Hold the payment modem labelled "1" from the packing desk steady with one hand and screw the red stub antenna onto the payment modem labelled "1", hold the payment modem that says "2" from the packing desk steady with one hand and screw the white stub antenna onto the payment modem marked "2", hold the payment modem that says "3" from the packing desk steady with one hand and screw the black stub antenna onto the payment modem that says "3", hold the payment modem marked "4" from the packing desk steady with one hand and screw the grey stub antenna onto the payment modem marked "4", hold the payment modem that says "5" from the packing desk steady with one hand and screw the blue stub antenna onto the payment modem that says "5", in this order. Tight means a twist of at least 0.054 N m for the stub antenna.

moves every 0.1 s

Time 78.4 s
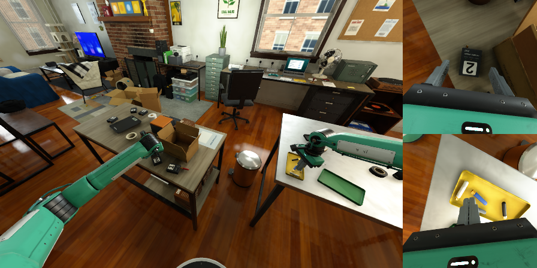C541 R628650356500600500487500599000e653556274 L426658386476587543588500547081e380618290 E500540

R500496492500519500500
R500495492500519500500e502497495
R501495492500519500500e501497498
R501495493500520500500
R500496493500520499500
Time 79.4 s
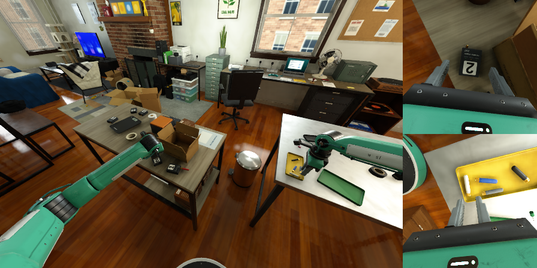C541 R629648350500600500553500585024e656556267 L426659386476587543588500547081e380618290 E500540

hold
hold
R498501500500500500497
R497503500
R496504500500500500497
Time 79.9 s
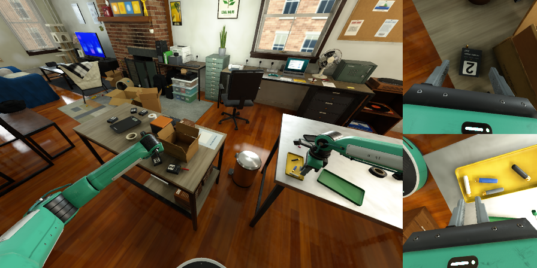C541 R629649350499600500556500583021e656557267 L426659386476587543588500547081e380618290 E500540

R495505501
R495507501501500499497
R495507500
R495507500500500500497
R496506501e498506506
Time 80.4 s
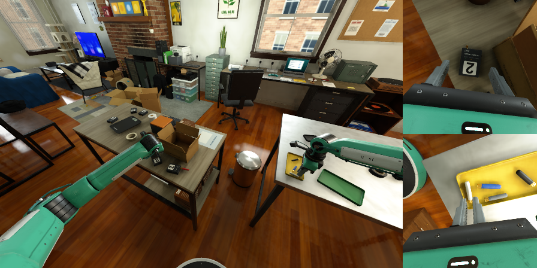C541 R626653350500600500556500583012e655557270 L426659386476587543588500547081e380618290 E500540

R497506501500499500497
R498507499
R498506499500500500497
R499505499
R500503500
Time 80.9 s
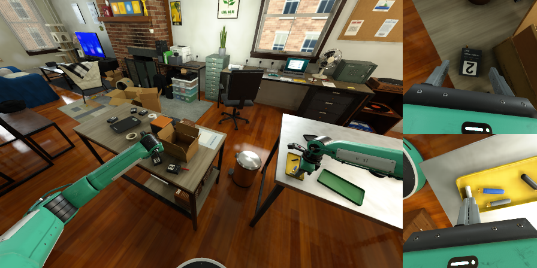C541 R625656351500600500556500583000e654559272 L426659386476587543588500547081e380618290 E500540

hold
R502501502
R504501505
R504501506
R504501505
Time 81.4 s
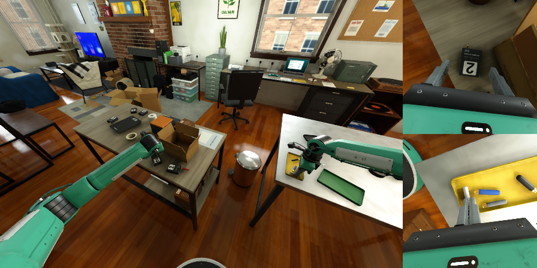C541 R627656353500600500556500583000e654560273 L426659386476587543588500547081e380618290 E500540

R503501504
R501500502
R500496500
R500493499
R500489497
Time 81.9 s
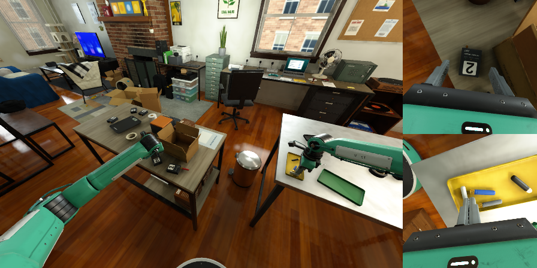C541 R628655354500600500556500583000e653559273 L426659386476587543588500547081e380618290 E500540

R500488496
R501488495
R502489494500500499524
R502490494
R501490494500500500500
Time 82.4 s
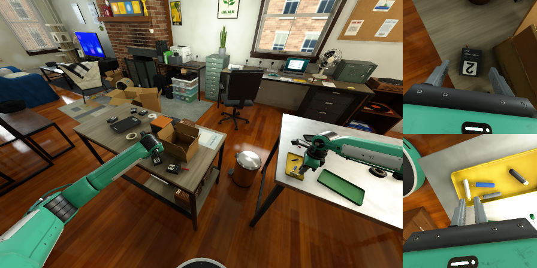C541 R629650352501600500556500583025e655558269 L426659386476587543588500547081e380618290 E500540

R501491495
R501493496
hold
hold
hold
R499501499500500500497
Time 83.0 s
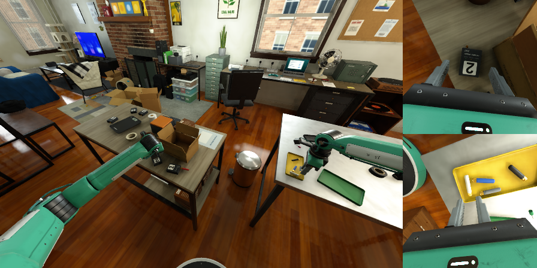C541 R629648351500600500556500583024e656558267 L426659386476587543588500547081e380618290 E500540

R498503500
R496506501500500500497
R495509502
R495510502501500500497
R495509502
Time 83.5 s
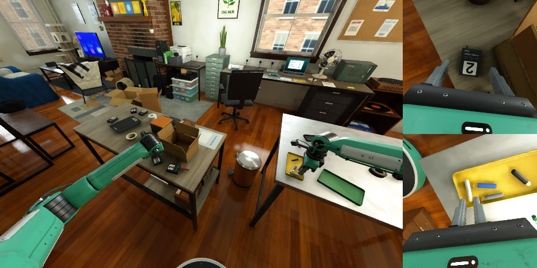C541 R628652352500600500556500583015e655559270 L426659386476587543588500547081e380618290 E500540

R496507501500500500500
R496506501
R497504500
R499503499
R500503499
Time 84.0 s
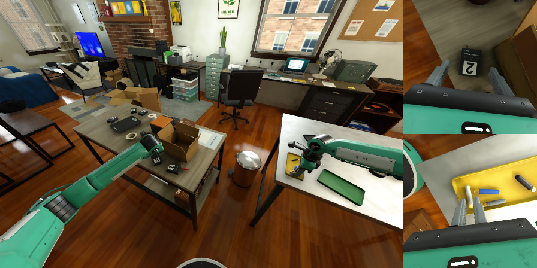C541 R627656353500600500556500583015e654560272 L426659386476587543588500547081e380618290 E500540

R499505499
R499505499
R499503499
hold
hold
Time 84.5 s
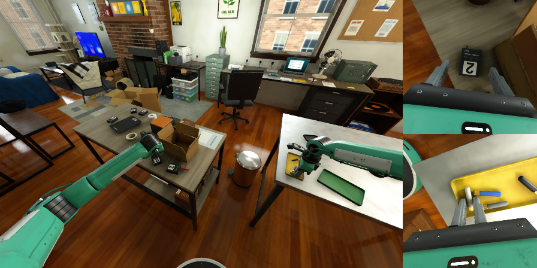C541 R626658352500600500556500583015e654561273 L426659386476587543588500547081e380618290 E500540

hold
R500500499
R500502499500500500497
hold
R499500499500500500497
hold
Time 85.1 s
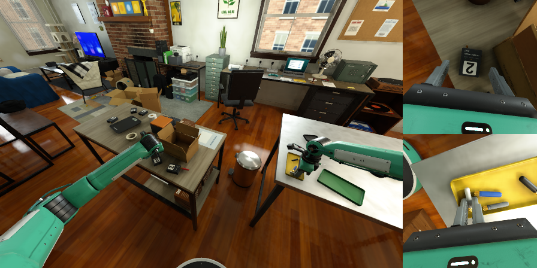C541 R627659352500600500556500583010e654561273 L426659386476587543588500547081e380618290 E500540

R499499499500500500497
hold
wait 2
L498504503501499500500
L496509508
L493516514
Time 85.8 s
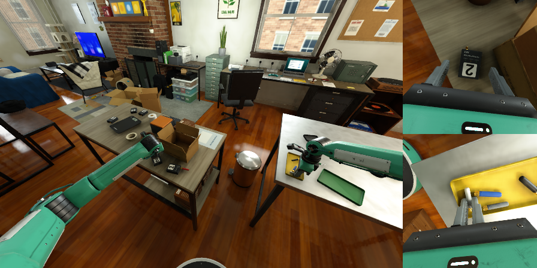C541 R627659353500600500556500583009e653561273 L425661388476587544588500548081e381619291 E500540

L492520518500499500500
L493518516
L495512511501499500500
L497506505
hold
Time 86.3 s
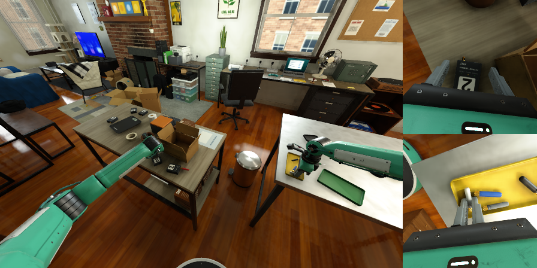C541 R627659352500600500556500583009e654561273 L422669395475587544587500549081e385620293 E500540

hold
hold
L499501499500500499500
L499503498
L499508498
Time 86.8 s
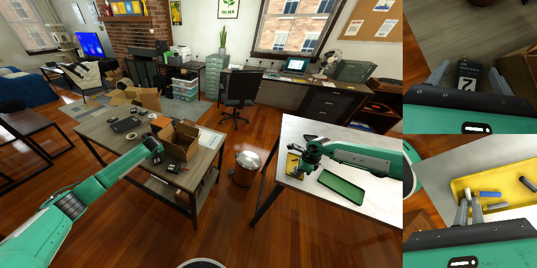C541 R627659352500600500556500583009e654561273 L422670395476587544587499549081e385620293 E500540

L500512499
L500513500
L500510499
L500506499
hold
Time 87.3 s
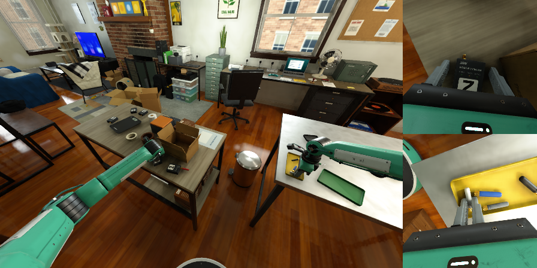C541 R627659352500600500556500583009e654561273 L422676395476587544587499549081e386622292 E500540

hold
L499500499500500500460
L499500499500500500460
L500499499500500500460
L500499499500500500460
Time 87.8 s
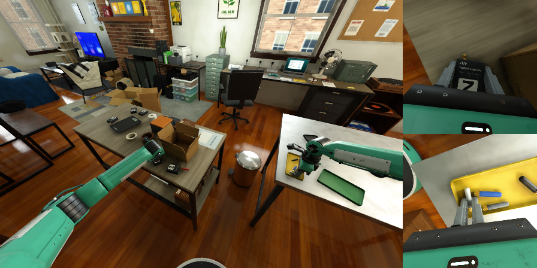C541 R627659352500600500556500583009e654561273 L422676395476587544587500549055e386622292 E500540

L500499499500500500490
L499499499500500500490
L499499499500500500490
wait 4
R499496499e499497504 L499496499
R499493499e500496502 L499493499
R498485499e499496499 L498486498
R497477499e501494497 L497479496
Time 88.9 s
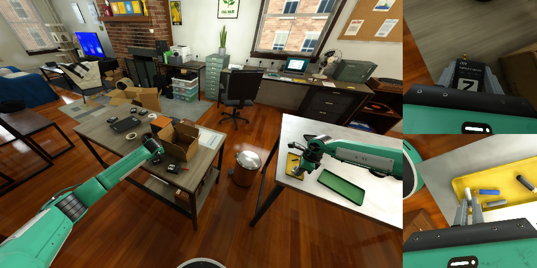C541 R626655352500600500556500583009e654559272 L422672394476587543587500549054e385621292 E500540

R490469499499498503500 L495469494
R481465498498497507500 L493461492
R469465497497495512500 L493454492
R459466497497492516500 L494449494
R450467497497490520500 L497447496500501499500
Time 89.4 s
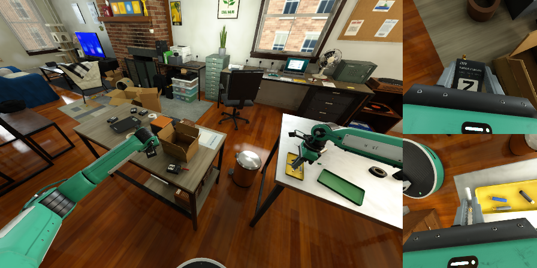C541 R612637352480598495546514588009e655557270 L419649391476587544587499549054e379614292 E500540

R444469497496488523500e495497511 L500448496499503499500
R441471496497486524500e493500516 L504453496499507497500
R441470496499486525500e493500515 L508461494499512494500
R441470495500485525500 L513472491498518490500
R441469496501484524500 L518481489498523487500
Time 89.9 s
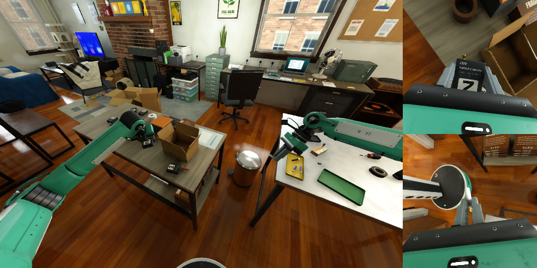C541 R581621350443580482512530595009e652556276 L424628388496589545595490529054e373607293 E500540

R442470495501483524500 L522489487498528485500
R443470495501482524500 L524493484498531483500
R444469495501481523500 L525494482498532481500
R445469494501481522500e477508535 L526495482498531480500
R446469494500481522500e474510535 L527493480499531478500
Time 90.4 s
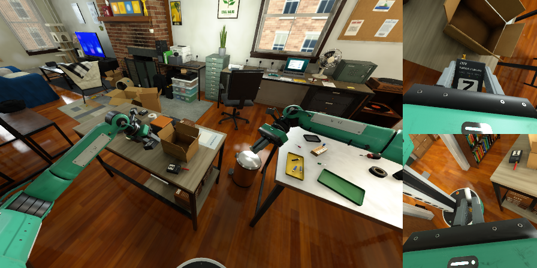C541 R551605347425553459467524591009e644561290 L438625380546583530588459477054e369607287 E500540

R447469494499481522500e470512537 L528492479499530477500
R447469493497481522500e464514540 L529491477500529476500
R448469494496482521500e461517538 L529491476501528474500
R449469494494483521500e457517537 L530488475503525472500
R451471494494485520500e455517534 L531486474505522471500
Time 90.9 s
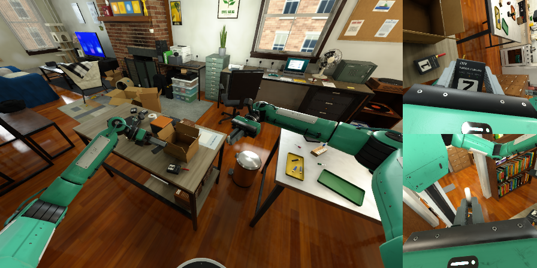C541 R523589344429519432432509573009e626568309 L453620368586550498539430440054e375617285 E500540

R454477495494487517500e455517530 L533486473507518470500
R459483496494490514500e459514524 L533485473509514469500
R465491496495494510500e466513518 L534485473512509468500
R471497497497496506500 L534484474514504468500
R478503498 L533485475517498470500
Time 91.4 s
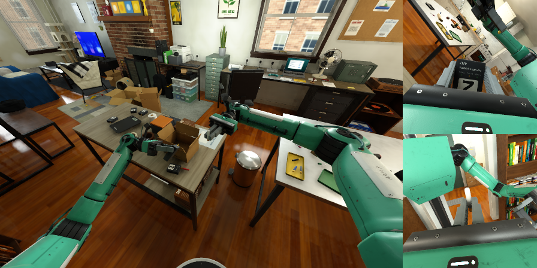C541 R505583343438501422422501562009e606574321 L470613356599503485491436424054e391636277 E500540

R484506499 L532486477519493472500e546540468
R490505499 L530487478522489474500e551537466
R495502499 L529487479523487477500e553531467
R498501499 L528487481523486480500
L528488483521487483500
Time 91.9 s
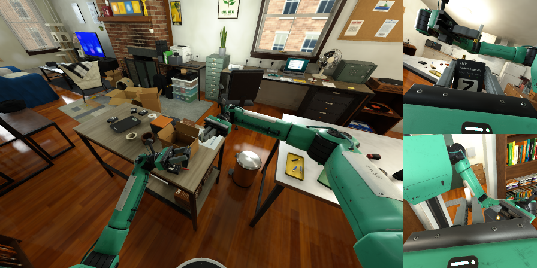C541 R499586343438500421421500562009e602576323 L487606344592460497490482402054e416654260 E500540

L527489486517489487500
L526489490513491491500
L523490493508495495500
L519491496504498498500
L513494498
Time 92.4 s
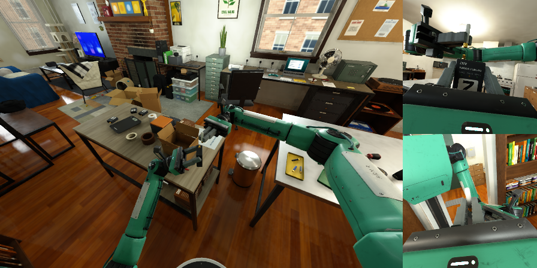C541 R499586343438500422422500562009e601576323 L499601340587450500500500400054e433658254 E500540

L508496499
L503497499
L501498499
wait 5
R500499498
hold
hold
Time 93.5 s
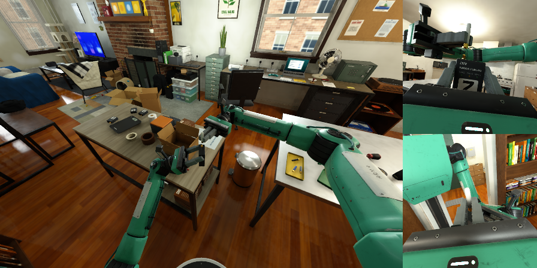C541 R499586343438500422422500562009e602576323 L501601341587450500500500400054e434657255 E500540

R500499499
hold
R500500499
R499502499
R498504499501500499500
R497505499
R498504499500500499500
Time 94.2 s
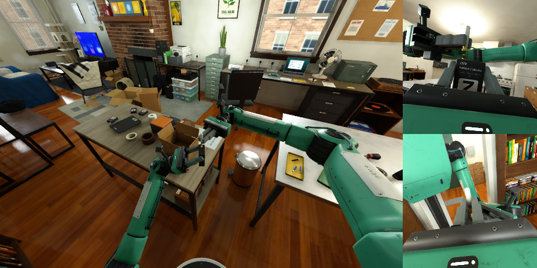C541 R499588343438501422422501562009e601577323 L501601341587450500500500400054e434657255 E500540

R499504498500500499500
hold
R500502499
R500502499
R499502499
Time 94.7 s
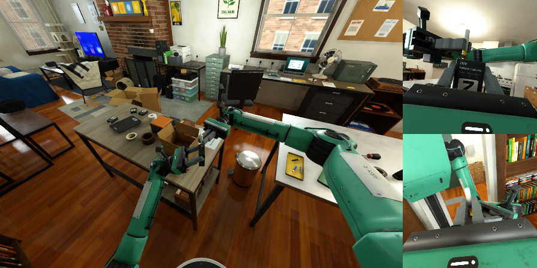C541 R499590343438502422422501562009e601578323 L501601341587450500500500400054e434657255 E500540

R499501499
R500501498
R500500498500501499500
R500500499500503499500
R499500499500507499500
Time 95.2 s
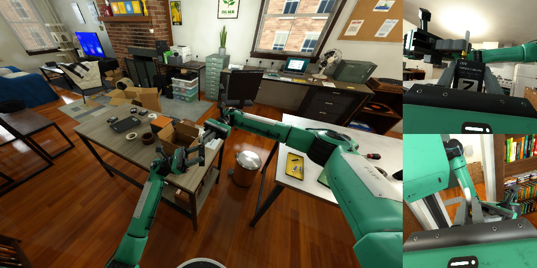C541 R499590343435502424424501565009e602578322 L501601341587450500499500400054e434658255 E500540

R499500499500512499500
R499500498500516500500
R500500498501517500500e527501485
R499500499501517499500
R498500499500518499500
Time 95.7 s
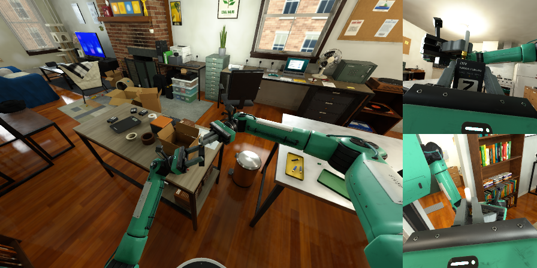C541 R498590344416502446446500584009e615579315 L501601341587450499499500400054e434657255 E500540

R499500499500518499500
R499500499500518499500
R499500499500518500500e521501483
R499500499500518500500
R498500499500518499500
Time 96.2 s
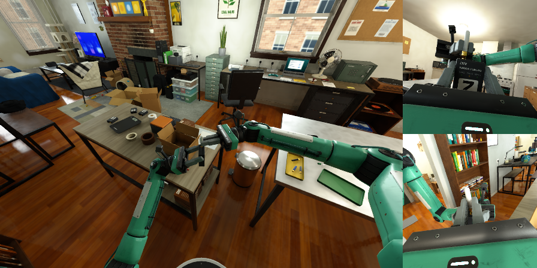C541 R498590344403502477477499597009e628580305 L501601341587450499499500400054e433657255 E500540

R498500498500517499500
R498500498500517499500
R498500499500517500500
R499500499500517500500
R499500498500516499500 L500499499
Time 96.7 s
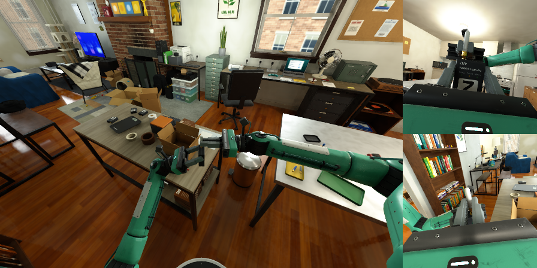C541 R498590345400502509509499600009e635582297 L501601341587450499499500400054e433657255 E500540

R499499498500512499500
R498498498500506500500
R498498499500502500500
R498498499
hold
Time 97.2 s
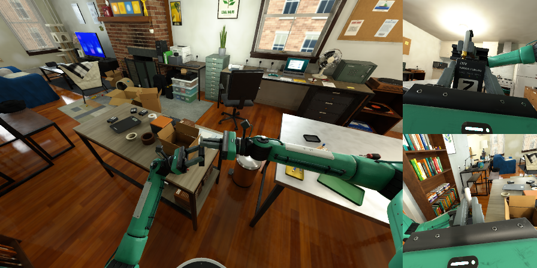C541 R498590345402503518518499598009e637583295 L501601340587450499499500400054e434657255 E500540

R498497498
hold
hold
hold
R498498498500500500519
hold
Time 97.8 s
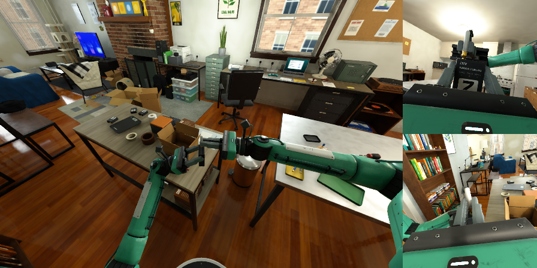C541 R498590345402503518518498598009e637582295 L501601340586450499499500400054e434658255 E500540

hold
hold
R499499499500500498500
R499500499499500494500
R499500499498500490500
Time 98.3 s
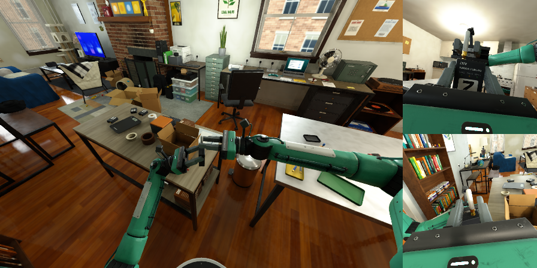C541 R498590344402506518518498598028e637578297 L501601341587450500500500400054e433657255 E500540

R499499499497500486500
R499499499497500483500
R499499499497500481500
R499500499496500480500e475418509
R499500499496500479500
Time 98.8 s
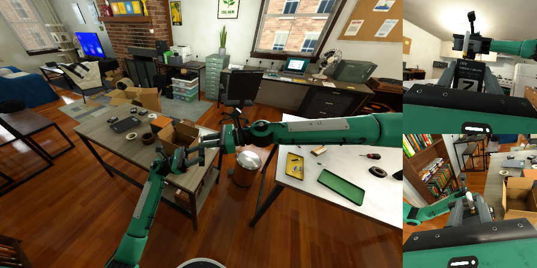C541 R498590344407533517518499598028e630540302 L501601341587450500500500400054e434658255 E500540

R500499499496501477500
R500498499496501474500
R500498499495501472500
R500499499495500471500e427427486
R500499499495500471500
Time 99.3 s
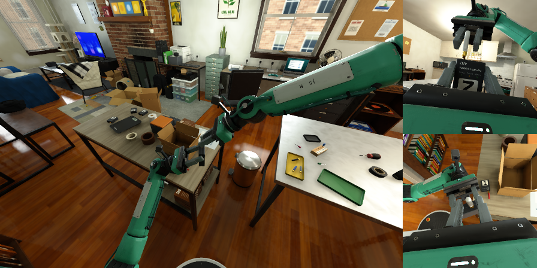C541 R498589344431571514518499598028e601495298 L501601341587450500499500400054e434657255 E500540

R501499499495500472500
R501498499495501472500e429468486
R501498499495501472500e439482492
R500498499495500473500e449494500
R501498499496500474500e458502506
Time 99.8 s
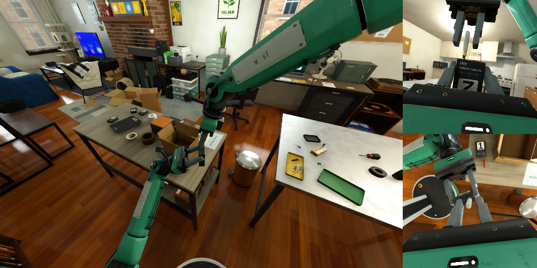C541 R499589345475597506519499598028e567480292 L501601341587450500499500400054e434657255 E500540

R501499499497500479500e471506509
R501499498498498486500e486509512
R501499498498481493500e518522526
R501499498498459497500e537532534
R503500500498446499500
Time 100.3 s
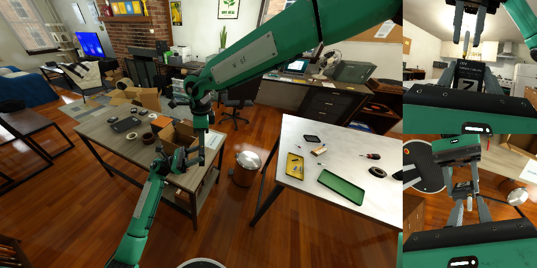C541 R499589344503600501499499600028e568488302 L501601341587450500500500400054e434658255 E500540

R501500500498443500500
R499499498498443500500e519522518
R499499498498443500500
R500500498498443500500e514521514
R501501499498443500500
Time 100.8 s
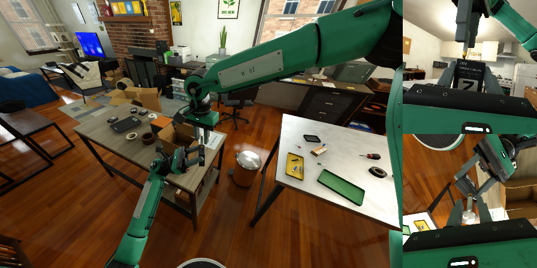C541 R499589344503600501412502548028e579500311 L501601341587450500499500400054e434658255 E500540

R500499499498443499500e511521513
R500499499498443499500
R500499499498443499500e508519511
R500500498498443500500
R500500498498443500500e506518509
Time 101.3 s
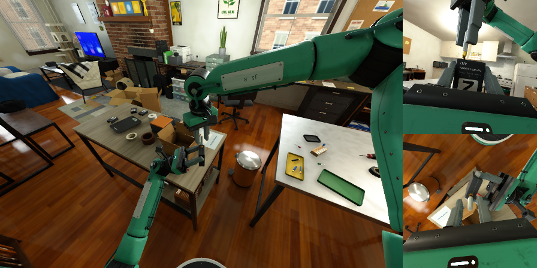C541 R499589344503600501421503438028e584511316 L501601341587450500500500400054e434657255 E500540

R500500499498445499500
R500499499499463499500
R500499499500485500500
R500499499500497500500
hold
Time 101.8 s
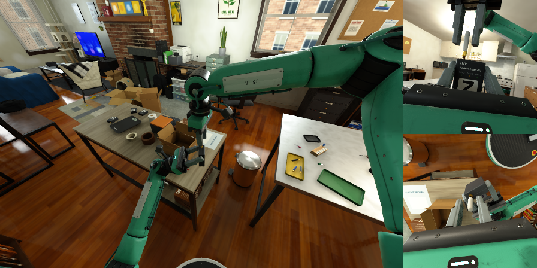C541 R499589344503600501465502406028e586516319 L501601340587450500500500400054e434657255 E500540

R500499498500500500497
R499500498500500501500
R499500498500500503497
hold
R500499499500500501497
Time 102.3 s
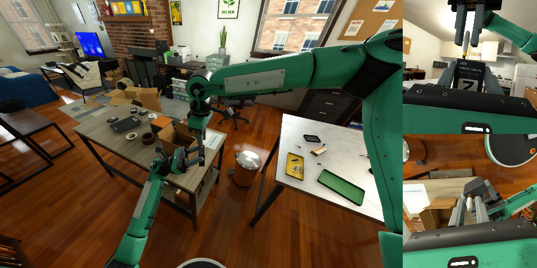C541 R499589344501600501466501406022e587516319 L501601341587450500500500400054e434657255 E500540

hold
R500499499500500500497
hold
R500499499500500500497
hold
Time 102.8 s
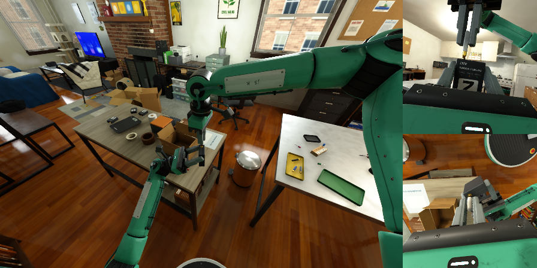C541 R499589344501600500466501406013e587517319 L501601341587450500500500400054e434657255 E500540

R500500499500500500497
hold
R501500498500500500497
hold
R500499499500502500500
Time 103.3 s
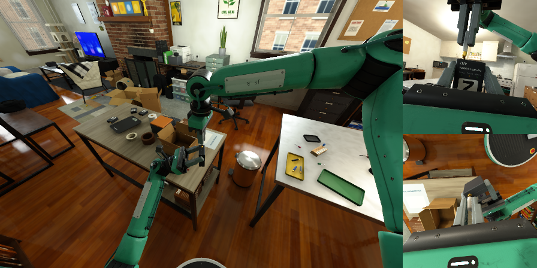C541 R499589344500600500466501406009e587517319 L501601340587451499499500400054e434657255 E500540

R500499499500521500500e496493497
R500499499500544500500
R500499498501557500500e492482492
R500499498501560500500
R500499498500560500500e489481491
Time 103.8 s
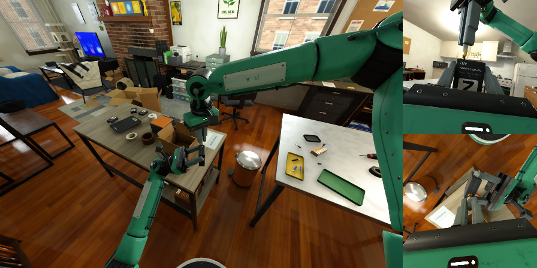C541 R499589344500600501416501446009e585509315 L501601340587450499499500400054e434657255 E500540

R500500498500560500500
R500499498500560500500e487480490
R500499498500560500500
R500499498500561500500e483479488
R500500498500560499500
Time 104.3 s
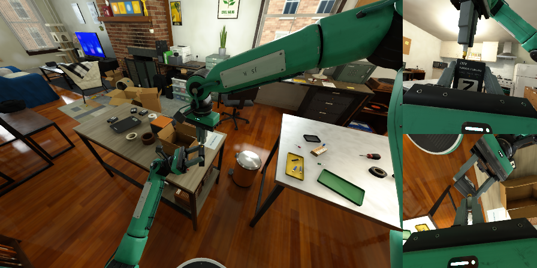C541 R499589344500600500415500552009e578498309 L501601340587450499499500400054e434658255 E500540

R499499498500560499500e479479485
R500499498501561500500
R500499498501561500500e477480483
R500499498500560500500e481486488
R500499499500560499500e489494495
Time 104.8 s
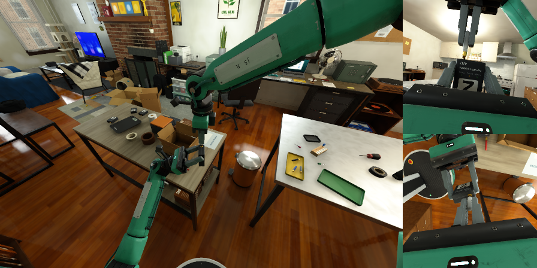C541 R499589344500600500521500598009e568487300 L501601341586450500500500400054e434658255 E500540

R500499499500560499500e494499499
R500499499500560500500e496500500
R500499499500560500500e496499499 L501499499501500500500
R500499498500560500500e498501501
R500499498500561500500e499502502
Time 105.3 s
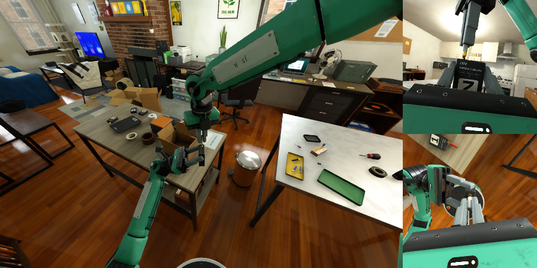C541 R499589344500600500597500524009e566485299 L501601341586450500500500400054e434658255 E500540

R500499499500561500500e501503504
R500499499500560500500e500503503
R501499499500560500500e499502502
R501499499500560500500e499502502
R500499499500561500500e499502502
